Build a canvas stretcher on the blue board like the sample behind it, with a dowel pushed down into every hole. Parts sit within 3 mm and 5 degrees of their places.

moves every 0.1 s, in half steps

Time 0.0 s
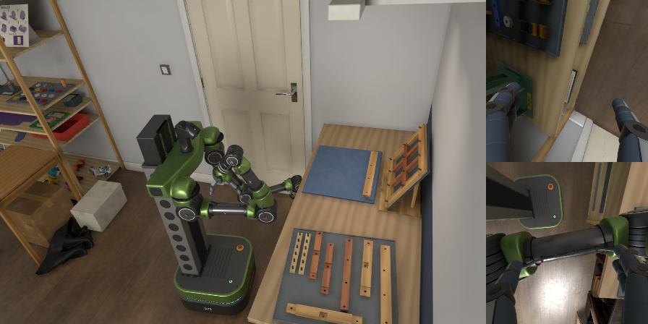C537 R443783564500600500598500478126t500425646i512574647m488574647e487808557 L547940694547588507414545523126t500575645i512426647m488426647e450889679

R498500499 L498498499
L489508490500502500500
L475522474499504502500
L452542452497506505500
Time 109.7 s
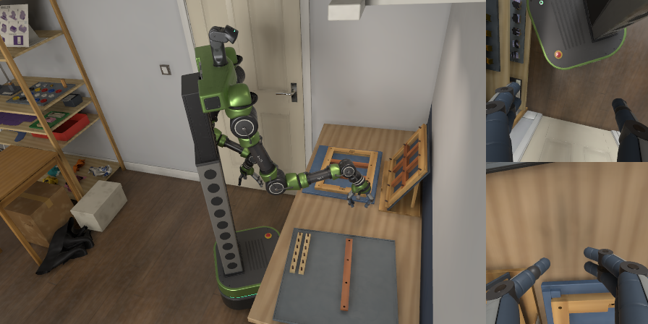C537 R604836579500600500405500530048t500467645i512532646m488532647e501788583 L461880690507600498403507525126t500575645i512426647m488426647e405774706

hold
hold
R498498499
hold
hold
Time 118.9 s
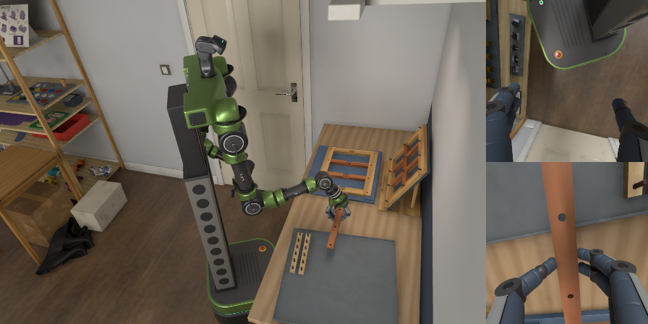C537 R574834563500600500407500537024t500479645i512521646m488521646e472792560 L451880667507600498404507526126t500575645i512426647m488426647e396774683

B534565500
B535566500
B535566499
B535565499
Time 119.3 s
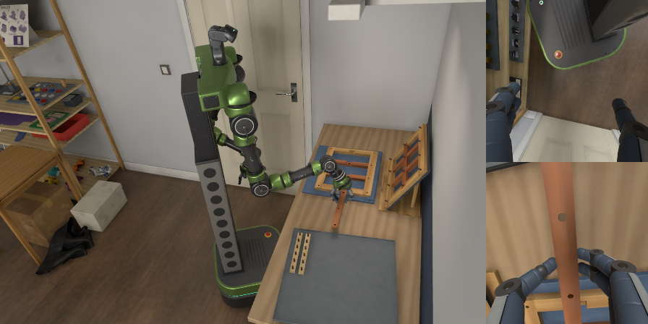C537 R585834593500600500407500537024t500479645i512521646m488521646e483792589 L462880697507600498404507526126t500575645i512426647m488426647e407774713

B534564500
B533563500
B532561500
B531558499
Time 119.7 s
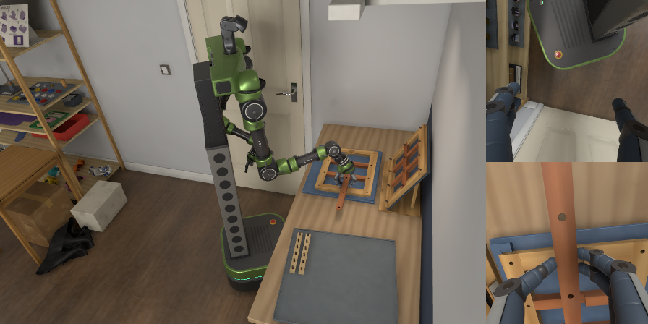C537 R595834621500600500407500537024t500479645i512521646m488521646e494792618 L473880725507600498404507526126t500575645i512426647m488426647e417774742

B529555500
B527552500
B525548500
B523543499
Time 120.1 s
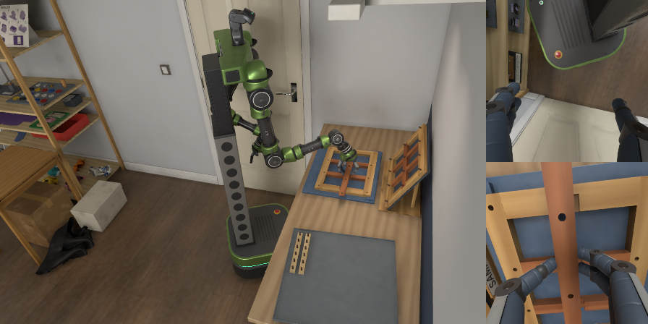C537 R604834645500600500407500537024t500479645i512521646m488521646e502792642 L482880749507600498404507526126t500575645i512426647m488426647e426774765

B520538500
B518533500
B515528500
B512522500
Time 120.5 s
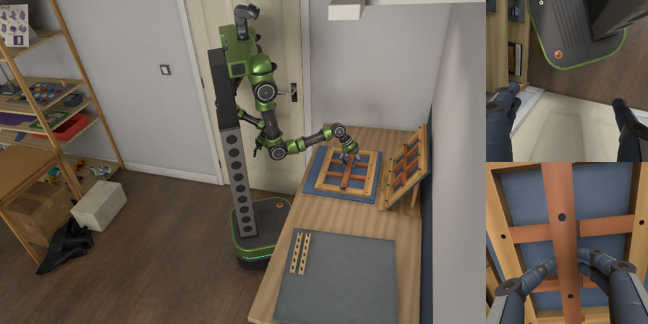C537 R610834661500600500407500538024t500479645i512521646m488521646e508792657 L487880765507600498404507526126t500575645i512426647m488426647e432774781

B508516500
B506510500
hold
hold
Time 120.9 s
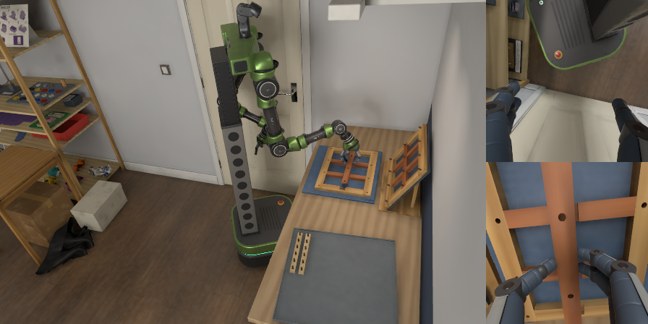C537 R612834666500600500407500538024t500479645i512521646m488521646e510792662 L489880770507600498404507526126t500575645i512426647m488426647e434774786

hold
hold
hold
hold
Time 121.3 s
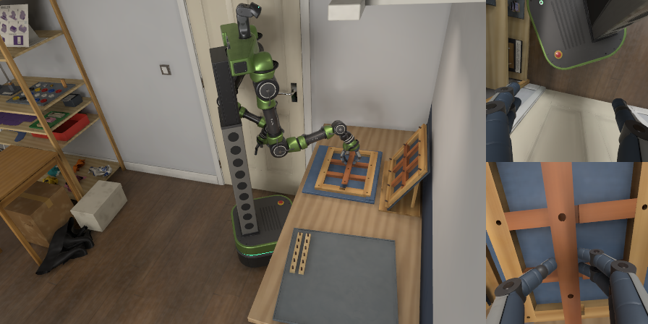C537 R611834665500600500407500538024t500479645i512521646m488521646e510792662 L489880769507600498404507526126t500575645i512426647m488426647e434774786

hold
hold
hold
hold
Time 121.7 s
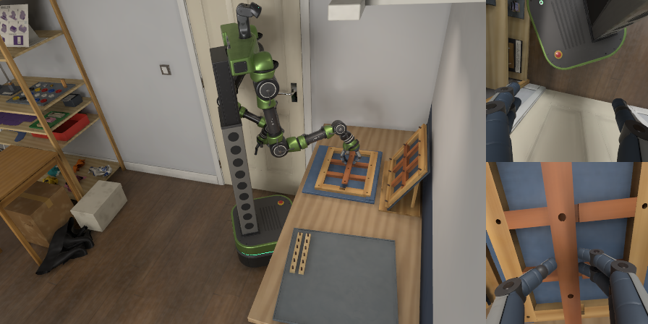C537 R612834665500600500407500537024t500479645i512521646m488521646e510792662 L489880770507600498404507526126t500575645i512426647m488426647e434774786

hold
R493512501505500509500
R488526501506500519500
R487538500510498525500
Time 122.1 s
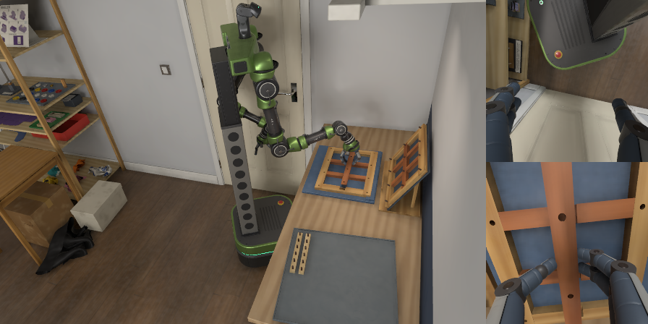C537 R611836665496600502407495537024t500479645i512521646m488521646e511792662 L489880770507600498404507526126t500575645i512426647m488426647e434774786

R486540502509498527500
R490538502508500520500
R493534501505500512500
R501522498
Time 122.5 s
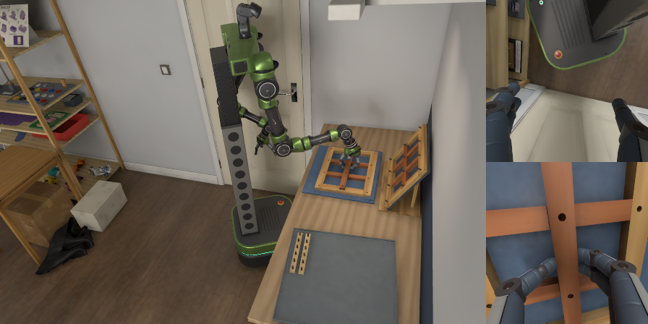C537 R609843666483598506409482536024t500479645i512521646m488521646e516791662 L489880770507600498404507526126t500575645i512426647m488426647e434774786

R504510497500500500500
R504502497496500494500
R500500500495500488500
R497500501494500481500t500513496i500487496m500487496
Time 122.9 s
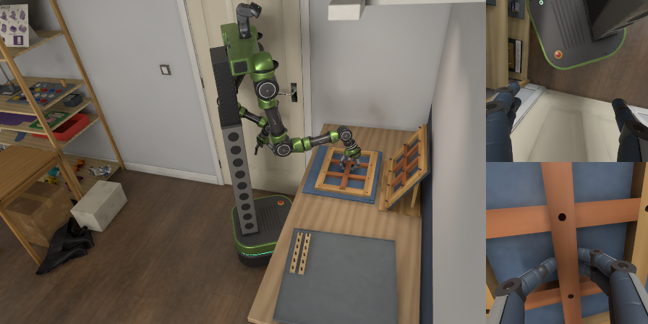C537 R609845665485599505408484537024t500479645i512521646m488521646e515791662 L489880770507600498404507526126t500575645i512426647m488426647e434774786

R496500500493500479500
R496502500494500481500
R497504501495500487500
R497506501
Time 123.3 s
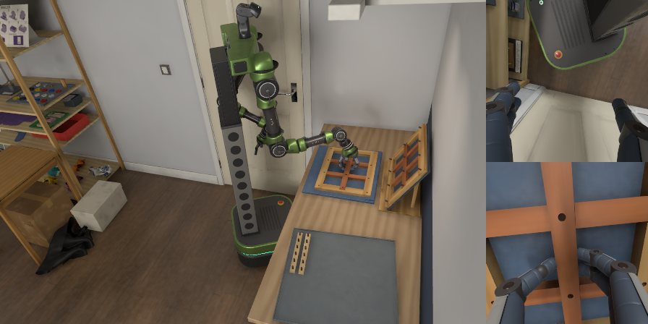C537 R609845666496600501407496537025t500479645i512520646m488520646e509792662 L489880770507600498404507526126t500575645i512426647m488426647e434774786

R497508501
hold
hold
R498500499
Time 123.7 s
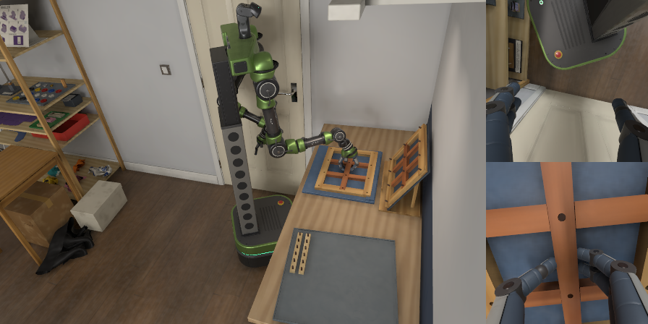C537 R609846666497600501407497537025t500478645i512520646m488520646e508792662 L489880770507600498404507526126t500575645i512426647m488426647e434774786

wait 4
R499500497
R497502496
hold
hold
R498500499
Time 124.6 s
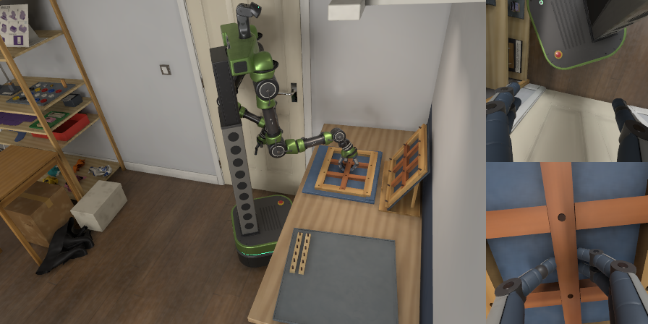C537 R609846665497600501407497537024t500479645i512520646m488520646e508792662 L489880770507600498404507526126t500575645i512426647m488426647e434774786

hold
Rt500510497i500491497m500491497
Rt500504499i500497499m500497499
R498496499t500499500i500501500m500501500
R498480499t500498500i500502500m500502500
R497460496t500497500i500503500m500503500
R489440481500506500500t500496500i500504500m500504500
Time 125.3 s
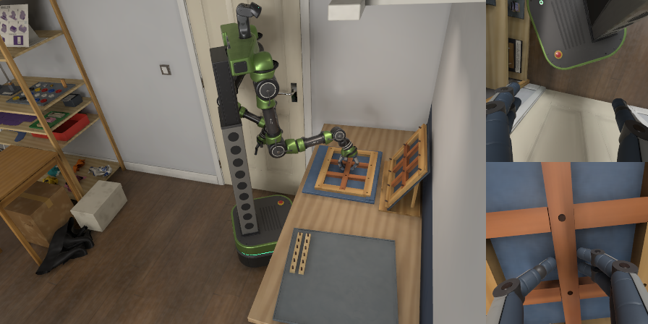C537 R608844665497600501407497537030t500476645i512523646m488523646e508792662 L489880770507600498404507526126t500575645i512426647m488426647e434774786

R476432459500512500500t500497500i500504500
R451448423500524500500t500498500m500503500
R431472390498532499500
R417494370498538499500t500499500i500501500
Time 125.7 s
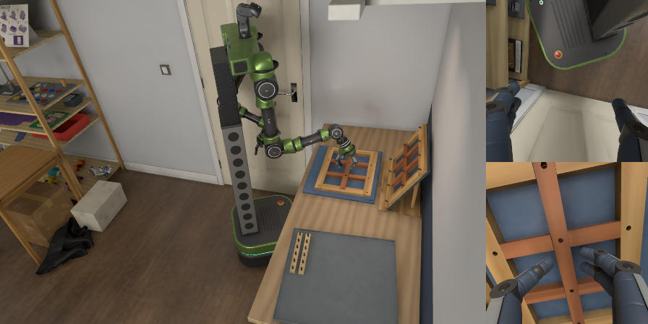C537 R602835654498600501412497548036t500473645i512526646m488526646e502792661 L489880770507600498404507526126t500575645i512426647m488426647e434774786

R413500364498540499500
R414502362498542499500
R414502362498542499500
R416502363497542501500
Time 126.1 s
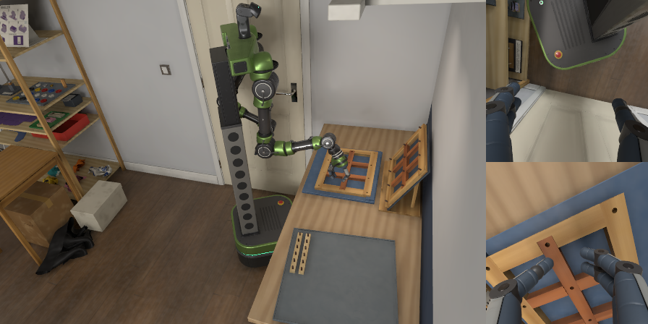C537 R587835630499600502426498568037t500472645i512527646m488527646e492792664 L489880769507600498404507526126t500575645i512426647m488426647e434774786

R414502362497542501500
R415502360497542501500
R415504360497542501500
R415504360497540501500
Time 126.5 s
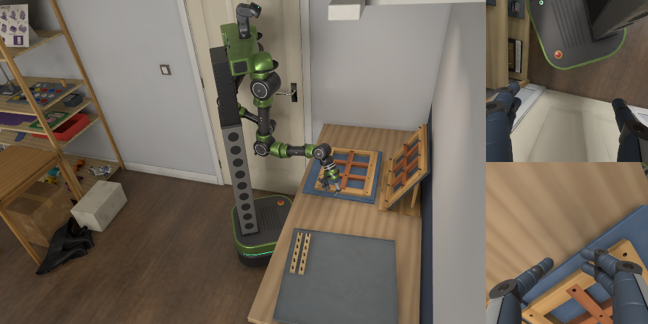C537 R572835606499600502446498584037t500472645i512527646m488527646e492791668 L489880770507600498404507526126t500575645i512426647m488426647e434774786

R415502360497540501500
R415502360497542501500
R416502358496542500500
R415502360496542500500
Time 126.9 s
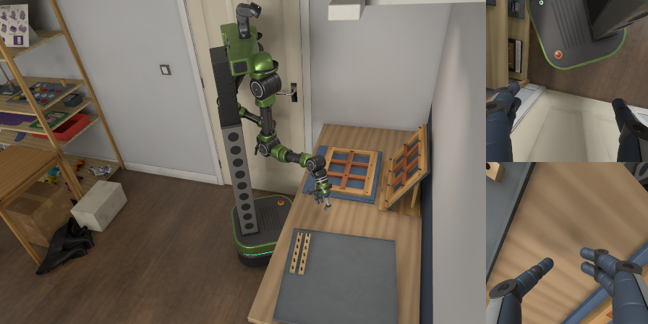C537 R557836582500600502468498595037t500472645i512527646m488527646e499792665 L489880770507600498404507526126t500575645i512426647m488426647e434774786

R415502360497540501500
R418502364497540501500
R423502371497538501500
R435502392497532501500
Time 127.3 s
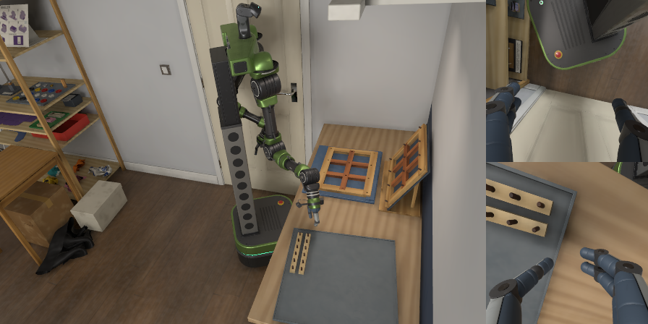C537 R543836558500600501492499600037t500472645i512527646m488527646e505792653 L489880769507600498404507526126t500575645i512426647m488426647e434774786

R451500418497524501500
R472498453497514501500
R488498479
hold
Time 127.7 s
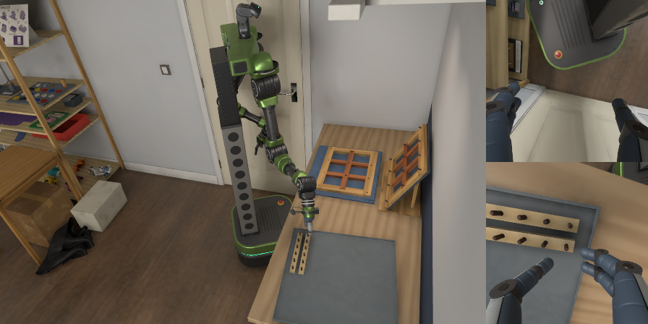C537 R536836547500600500502500600038t500472645i512527646m488527646e507791646 L489880769507600498404507526126t500575645i512426647m488426647e434774786

R500498500
hold
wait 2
R501498503
R503498504
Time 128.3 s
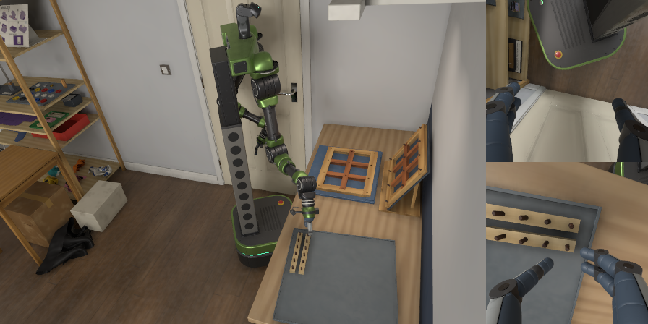C537 R536836547500600500503500600038t500472645i512527646m488527646e507791646 L489880769507600498404507526126t500575645i512426647m488426647e434774786

hold
hold
hold
R497510501t500503500i500496500m500496500
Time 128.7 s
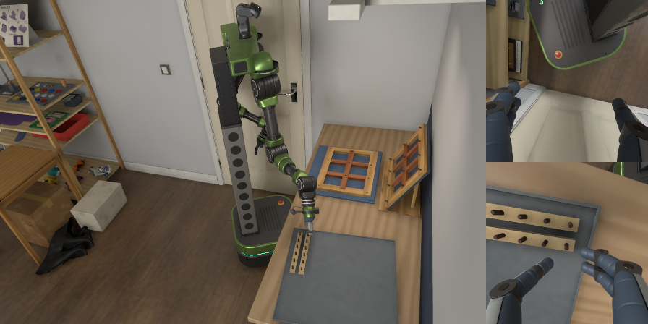C537 R536836547500600500502500600037t500472645i512527646m488527646e507791646 L489880769507600498404507526126t500575645i512426647m488426647e434774786

R497522501t500511500i500488500m500488500
R496532500t500511500
R496532500t500502500i500498500m500498500
R497530501t500505499i500496499m500496499
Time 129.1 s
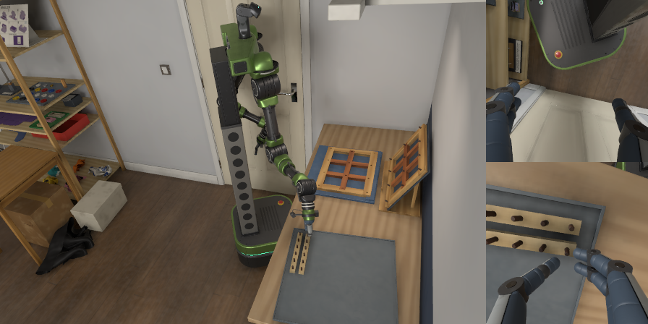C537 R536842547500600500502500600020t500481645i512518647m488518647e507791646 L489880769507600498404507526126t500575645i512426647m488426647e434774786

R499526502t500501500i500499500m500499500
R499518502t500504499i500496499m500496499
Rt500506498i500495498m500495498
Rt500500501i500500501m500500501
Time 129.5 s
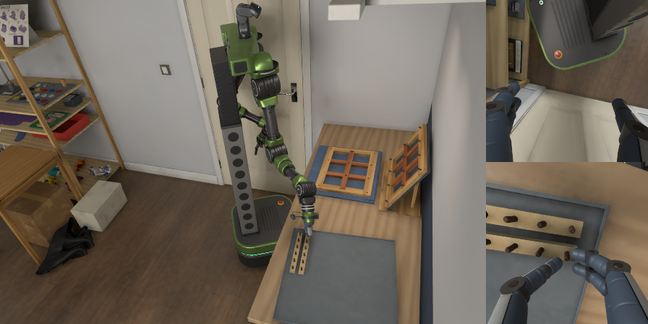C537 R536845547500600500502500600010t500486644i512513645m488513645e507791646 L489880769507600498404507526126t500575645i512426647m488426647e434774786

Rt500501500i500499500m500499500
Rt500498501i500501501m500501501
Rt500502501i500498501m500498501
Rt500503501i500496501m500496501
Rt500504500i500495500m500495500
Rt500505500i500494500m500494500
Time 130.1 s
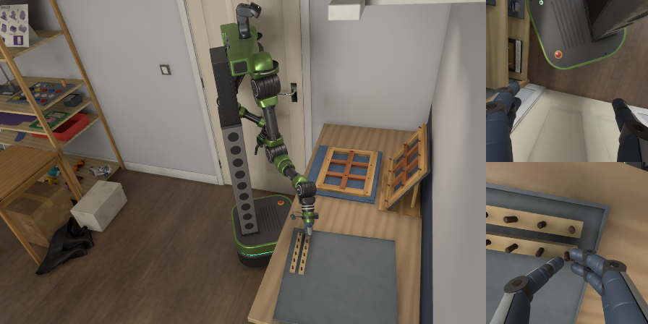C537 R536845547500600500502500600006t500488646i512511647m488511647e507791646 L489880769507600498404507526126t500575645i512426647m488426647e434774786

Rt500505500i500494500m500494500
Rt500505500i500494500m500494500
Rt500502499i500497498m500498499
Rt500505497i500495497m500498498
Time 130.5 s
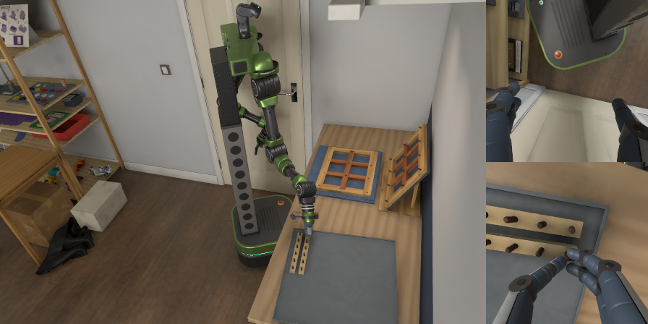C537 R536844547500600500502500600000t500491646i512509648m488505647e507791646 L489880769507600498404507526126t500575645i512426647m488426647e434774786

R500498500t500506496i500493496m500497497
R500486500m500498498
R500470500t500506498i500491497m500497499
R502454501
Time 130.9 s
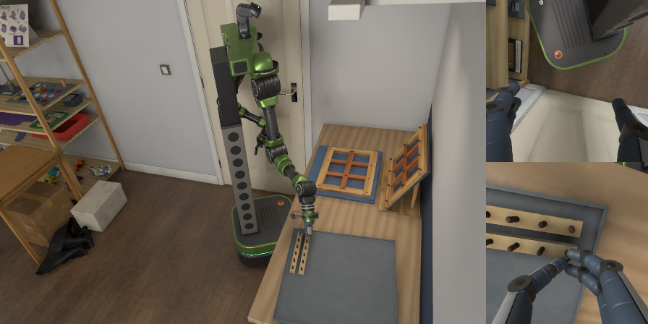C537 R536843547500600500503500600000t500492644i512509647m488503644e507791646 L489880769507600498404507526126t500575645i512426647m488426647e434774786

R506446505
R528438520502496501500
R554436540502490501500
R582454560501486503500
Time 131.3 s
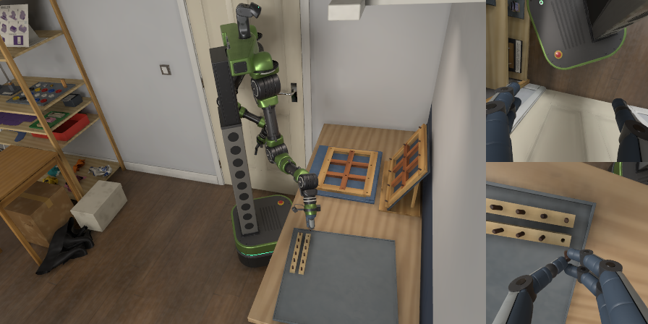C537 R540833550500600500500500600000t500492645i512509648m488503645e507791647 L489880769507600498404507526126t500575645i512426647m488426647e434774786

R597476574501484503500
R607494582502482501500
R609498582502480501500
R610500581503480499500
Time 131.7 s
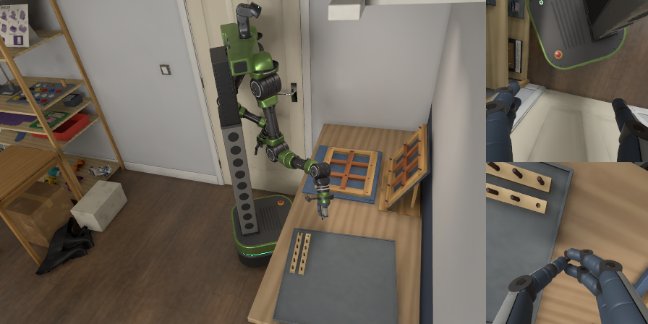C537 R558830563499600500490500599000t500492645i512509648m488503645e509791650 L489880769507600498404507526126t500575645i512426647m488426647e434774786

R610500581504482500500
R610500581504482500500
R610498581502482501500t500505498i500490496
R610498581502480501500
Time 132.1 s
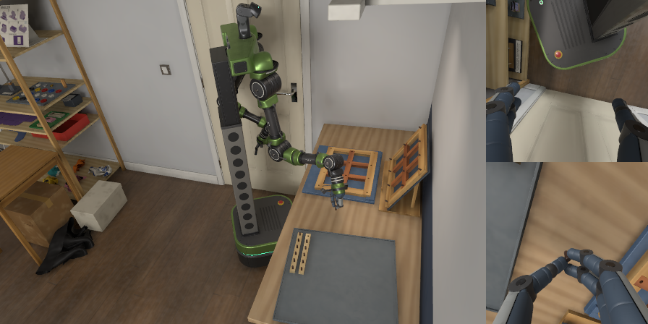C537 R577830577498600502479498598000t500492645i512509648m488503645e512791651 L489880769507600498404507526126t500575645i512426647m488426647e434774786

R610498581502480501500
R609500582504480500500
R610500581503482499500
R610500581503482499500
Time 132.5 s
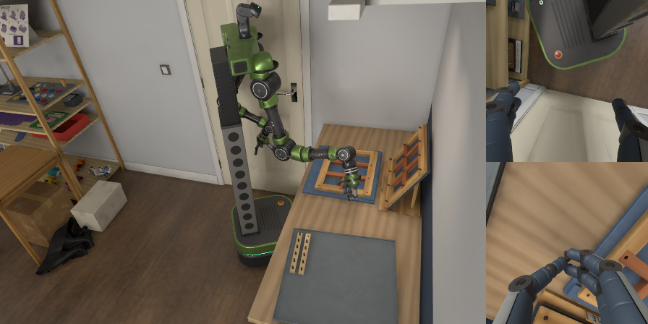C537 R597830592497600502467497594000t500492645i512509647m488502645e520790650 L489880769507600498404507526126t500575645i512426647m488426647e434774786

R610500581502482501500
R610498581502482501500
R603500577502482501500
R585506564503484499500
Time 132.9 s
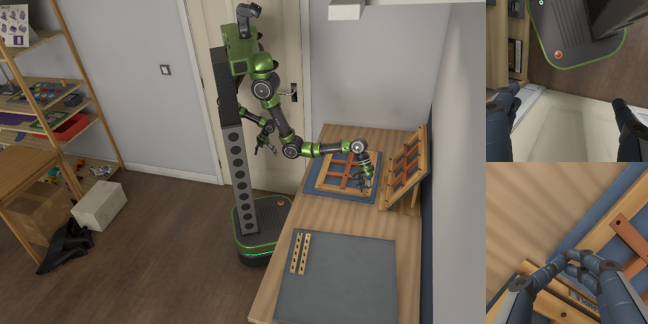C537 R616830606495600503457496590000t500492645i512509647m488502645e531787650 L489880769507600498404507526126t500575645i512426647m488426647e434774786

R560512545
R532512525501494498500
R513506511
hold
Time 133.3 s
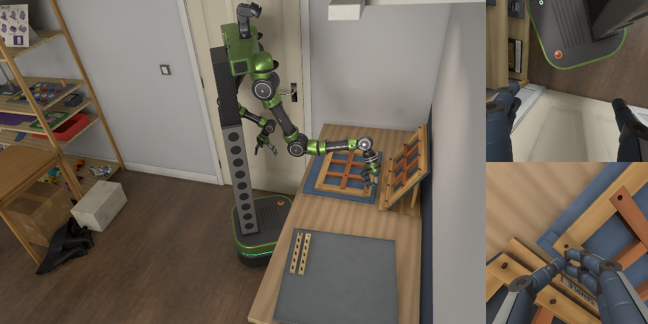C537 R624832612495600503453495588000t500492645i512509647m488502645e536785651 L489880770507600498404507526126t500575645i512426647m488426647e434774786

hold
hold
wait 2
R496498498
hold
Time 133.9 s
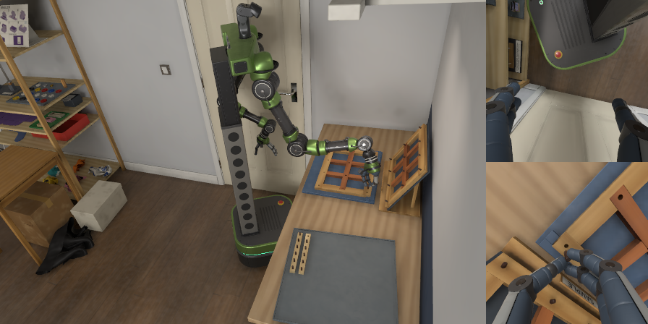C537 R624832612496600503453495588000t500492645i512509647m488502645e536785651 L489880769507600498404507526126t500575645i512426647m488426647e434774786

hold
R497498501
R497498501t500504498i500489495
hold
R497500501502500501500
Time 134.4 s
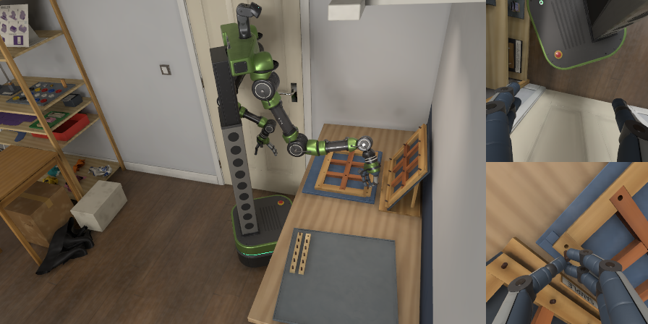C537 R624832611496600503453495588000t500492645i512508647m488502645e536785651 L489880769507600498404507526126t500575645i512426647m488426647e434774786

R498512499505500504500
R500524500506500510500
R500530500506500510500
R500528500505500509500
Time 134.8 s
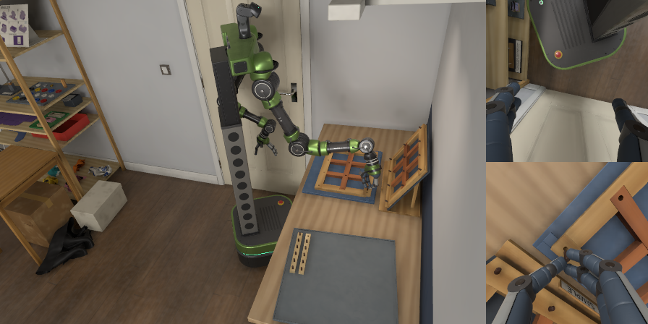C537 R624835611491599506453490588000t500491645i512508647m488502645e538784649 L489880769507600498404507526126t500575645i512426647m488426647e434774786

R499526502
R499520502
R499514502
hold
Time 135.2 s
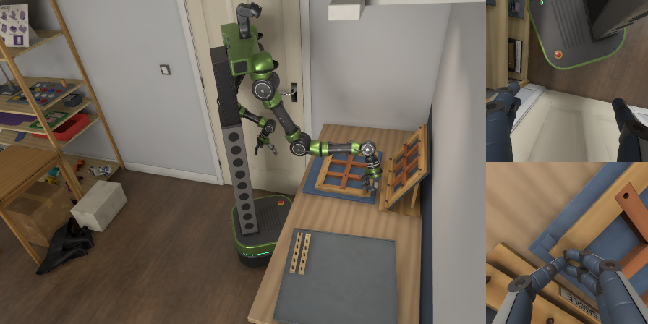C537 R624840612489599507453488588000t500491645i512508647m488502645e539783649 L489880769507600498404507526126t500575645i512426647m488426647e434774786

hold
hold
R498504499
R498510499
R498516499
